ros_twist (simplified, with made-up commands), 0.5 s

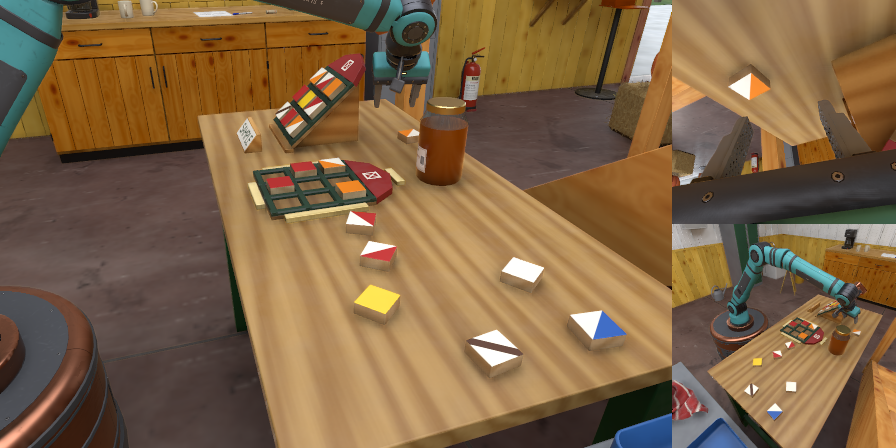R 871 492 107, -5 54 -84, -99 -11 0, 67. Camera 815 -597 404, -6 87 -49, 100 7 0

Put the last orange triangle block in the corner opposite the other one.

twist: {linear: {x: 0.063, y: 0.046, z: -0.064}, angular: {x: -0.05, y: -0.01, z: 0.48}}
gripper: {position: 0.067}
